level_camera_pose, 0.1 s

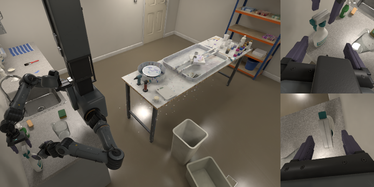R -763 1058 574, 12 98 -17, -84 0 -55, 70. L -626 1027 547, -76 58 30, 36 0 93, 94. Base. Camera 1324, 2 68 73, 100 -2 0
R309764394512598483416500445070 L344757387424558530536500593094 B500500500

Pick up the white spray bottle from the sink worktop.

R310768393
